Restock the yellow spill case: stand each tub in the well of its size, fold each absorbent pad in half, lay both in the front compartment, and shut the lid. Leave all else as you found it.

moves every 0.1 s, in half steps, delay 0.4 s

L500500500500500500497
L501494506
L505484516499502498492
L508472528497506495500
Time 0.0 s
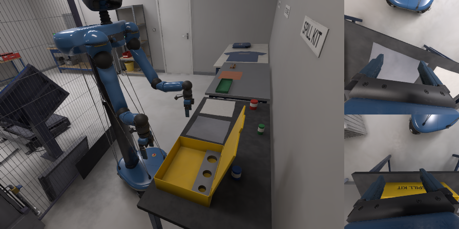C533 R447683434500600500525500597094e401647495 L515683534500600500525500597094e454635584

L508464537497508495497
L510466536497506495500
L508474528498504497500
L503484517
L502494503500502500500
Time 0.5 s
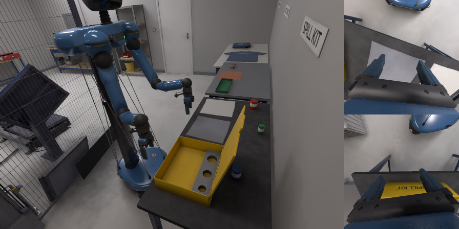C533 R447683434500600500525500597094e401647495 L517677539503600498529501596084e453637587

hold
hold
L498498501
B501500498
B504501494
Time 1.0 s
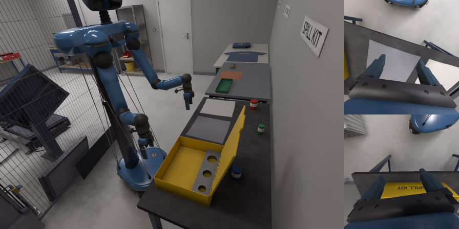C533 R447683434500600500525500597094e401647495 L518674543504600497531502595084e453637589

B508502488
B512503481
B516504474
B519505469
B522506464
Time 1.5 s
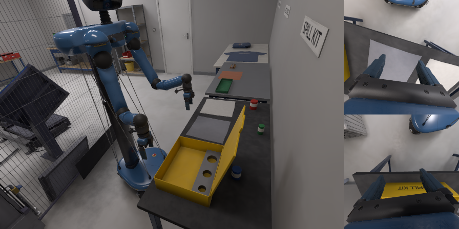C533 R446683433500600500527500596094e402647495 L518673541504600497533502594084e455637588

B526506459
B529506454
B531507450
B533508446
B535508444
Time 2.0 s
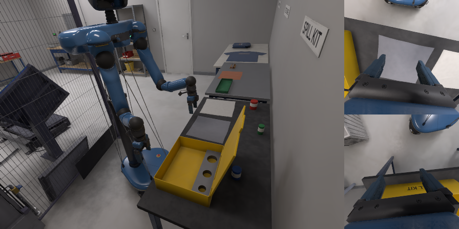C533 R440683425500600500539500592094e404647492 L526673523504600496544502590084e468637578

B536507441
B537508440
L499500498 B537508439
B538508439
B537508440
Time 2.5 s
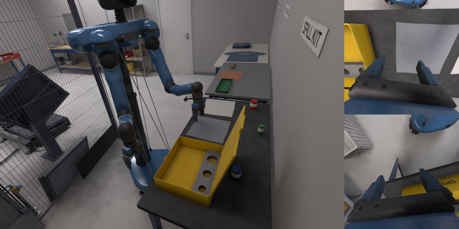C533 R428683415500600500557500582094e406647488 L532673493503600496562502578084e487637559

B537508441
B535508443
B534508445
B532507448
B529506452
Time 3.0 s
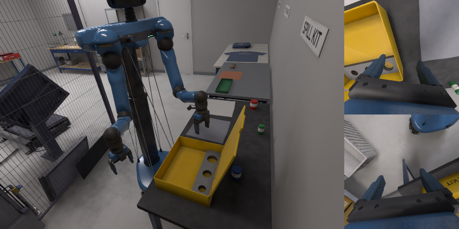C533 R412683407500600500574500567094e408647483 L531674458502600495578502562084e503637533

B526506457
B524506462
B521505467
B517504472
B513504478
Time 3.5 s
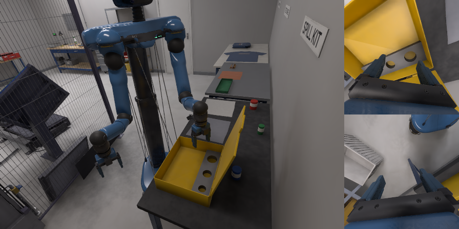C533 R398683403500600500586500551094e408647478 L525674430501600495589502546084e511637509

B509503485
B505501491
hold
hold
hold
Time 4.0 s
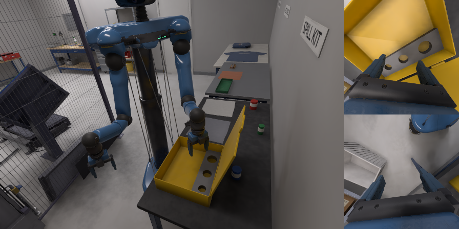C533 R390683401500600500590500543094e408647476 L520674417500600495593501537084e514637497

hold
hold
R521492488497492499500 L517502516499498498500
R544482473496484500500 L533504536498496497500
R566472462491476501500 L551506558496494498500
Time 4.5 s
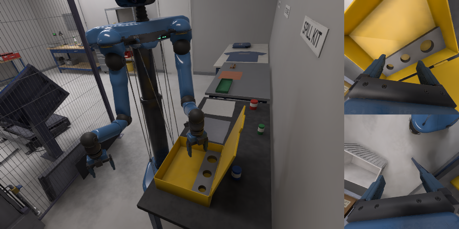C533 R389683402500600500591500542094e408647476 L519673417500600495593502536084e514637496

R582464455488470500500 L567508572495492496500
R591462449490468499500 L573508577495490496500
R592462447490468499500 L571506579496490498500
R592462447488466500500 L570504577496492498500
R590462448488466500500 L570502577495492496500
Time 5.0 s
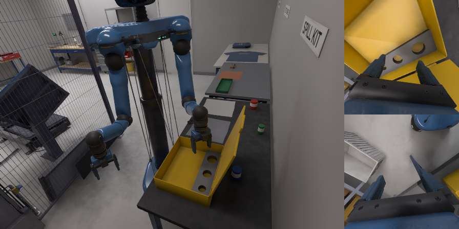C533 R403677394500600494582503557094e410647472 L529675428503600492591500541084e516643507

R590464448490466499500 L571498579495490496500
R590462448490468499500 L569496580498490497500
R591460449487468498500 L571496579498490497500
R592462451487466498500 L571494579496490498500
R590462455488466500500 L570492577496492498500
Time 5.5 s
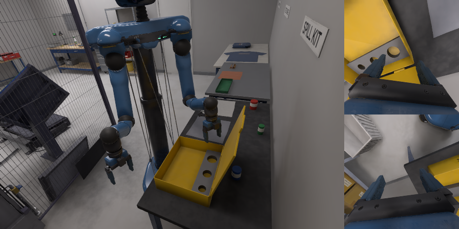C533 R428667379503599485560510580094e417642460 L549675449506599487588501548084e517648525

R589460458488466500500 L570492577498492497500
R588460463487466498500 L571494579497490495500
R586460469489466497500 L571494579497490495500
R584460472490466499500 L569494580498490497500
R583460475488466500496 L570496581498490497500
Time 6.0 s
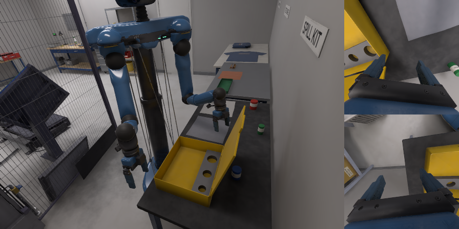C533 R454657367509597477532519593094e427635449 L568674471510598484583501556084e516650536

R580460482488466500500 L572498580497492495500
R577460488487466498492 L572498580497492495500
R575460492487466498500 L569500580497490495500
R572462496488466500489 L569502580497490495500
R570460500488466500500 L569504582495492496500
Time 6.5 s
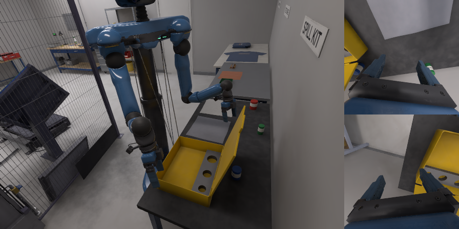C533 R477646359518594472500529596094e437627441 L587672493514597482578500563084e515650539

R569462502490466499496 L570504584497492495500
R570460507490466499500 L569504582497490495500
R568460512487466498496 L569506582497490495500
R566460516487466498500 L567506583497492495500
R564462517488466500496 L565506584497492495500
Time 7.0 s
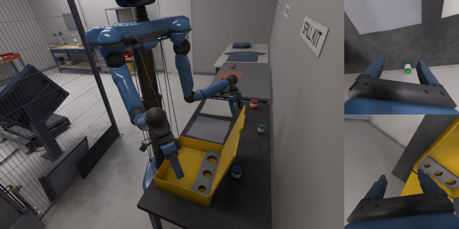C533 R497635358529591469470539587079e446620438 L605673516520596479573500569084e522649540

R564460517488466500500 L565506587497492495500
R563460518488466500497 L565508587497492495500
R564462520490466499500 L564508585497492495500
R565462519490466499496 L563508584498492497500
R564464517488466500500 L564508585500492496500
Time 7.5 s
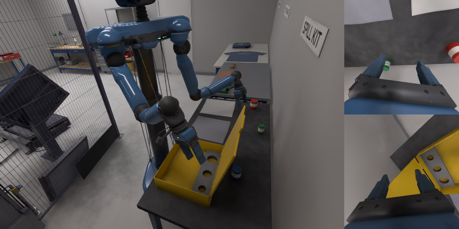C533 R515625363539587470444548568071e454614437 L623675539525594477567501574084e534647545

R562468514488468500500 L562510586499492494500
R560476506492474498500 L561512585497492495500
R557484498495484499500 L560514580498492497500
R557494486497492499500 L556516569498492497500
R558502479 L548520555500494496500
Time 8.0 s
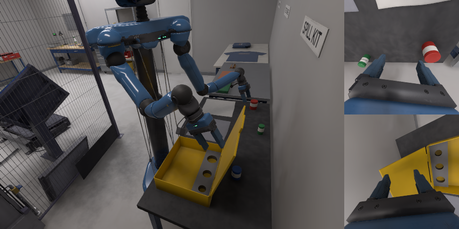C533 R533615367547585475426553542064e462605436 L640678563531592476561500579084e548641554

R550504479 L538526535501496497500
R538504482 L526526517
R521502488 L515518505
R506500494
L500500500
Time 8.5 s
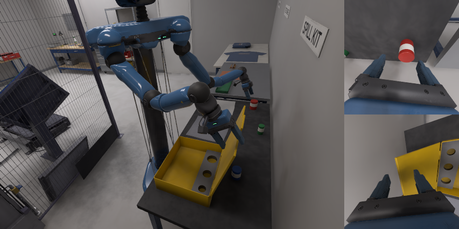C533 R549614364549584478423554534064e470592433 L654684580534591476557500582084e560632563

hold
R500500500
hold
hold
L509512495
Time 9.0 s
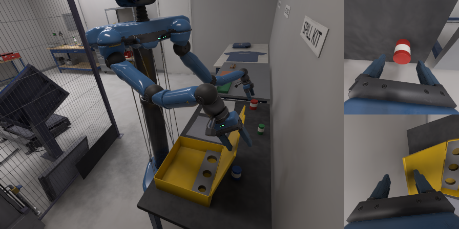C533 R552614362550584477424555534064e471588432 L656686581535591476557500582084e562631564

L517524490
L522534489499500498500
L523542488
L522544487
L518544487
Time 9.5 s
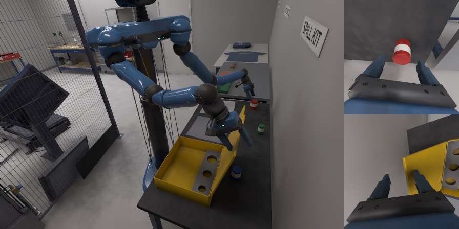C533 R552614362550584477424555534064e471587433 L658689580534591476557500582084e564630564

L515538491
L512526493
L504512495
L499504498
hold
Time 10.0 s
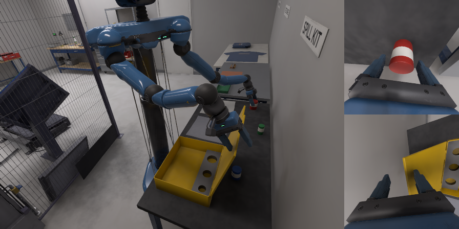C533 R552614362550584477424555534064e471587433 L663701577535591476557500582084e571623564

L498498501500500500460
hold
L501500502
hold
hold
hold
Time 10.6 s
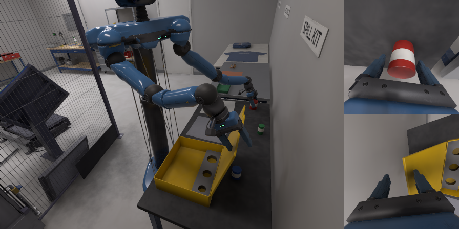C533 R552614362550584477424555534064e471587433 L664702576535591476557500582084e573622565

hold
hold
hold
hold
L491480489
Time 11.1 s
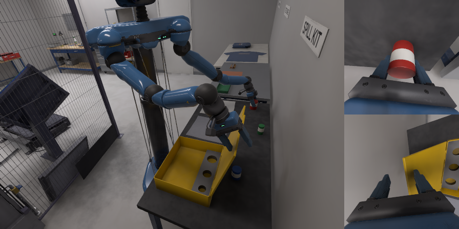C533 R552614362550584477424555534064e471587433 L664702576535590476557500582058e573621565

L478464476
L461460456
L448460441500502500500
L436464429
L432468422498502501500
L431472418498504501500
L432474419
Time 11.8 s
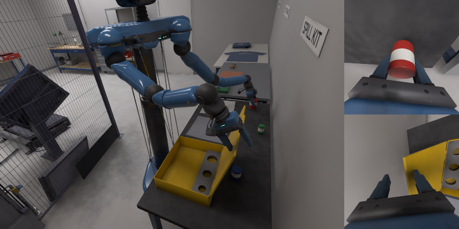C533 R552614363550584477424555534064e471587433 L658696569535591476557500582058e560634557

L430476419
L430476419498504501500
L429476417
L429476417500504500500
L429476417
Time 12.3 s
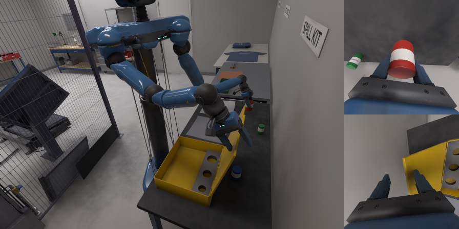C533 R552614362550584477424555534064e471587433 L640687548534591476558500581058e539645547

L430476419
L430478419498504501500
L431478418
L430478416
L429478417498504501500
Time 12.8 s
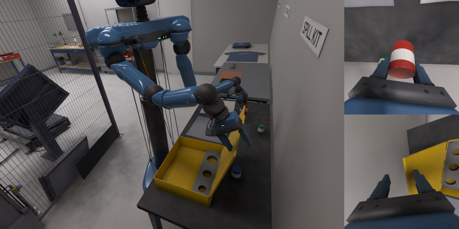C533 R552614362550584477424555534064e471587433 L621681525534591475560499580058e522649542

L429478417
L431478418
L430480416498504501500
L430480416
L430480416500504500500
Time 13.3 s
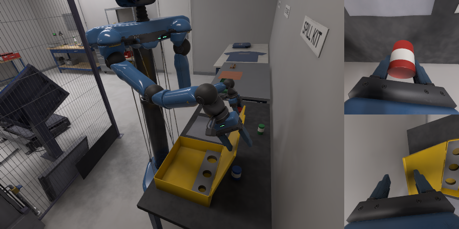C533 R552614362550584477424555534064e471587433 L601675503533591474562500578058e511650542

L430482416
L430482416498504501500
L429484414
L431488413498504501500
L431492413
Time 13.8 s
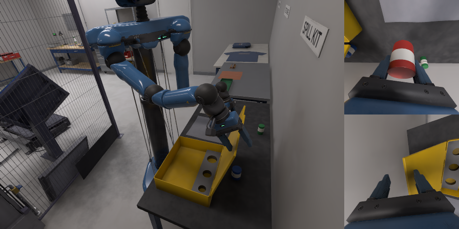C533 R552614362550584477424555534064e471587433 L583670480533591474564499577058e509650543

L432496410498504501500
L433504412
L436520415500504500500
L439534418500506500500
L446550427498506501500
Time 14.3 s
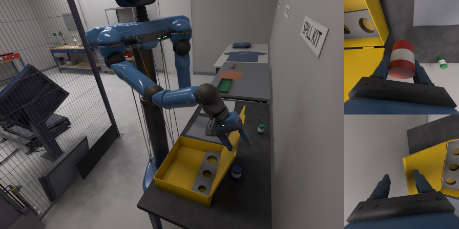C533 R552614362550584477424555534064e471587433 L564667457532591472566499575058e514650535

L458564439498504501500
L471566457
L484558470498502501500
L494550483
L498542489500502500500
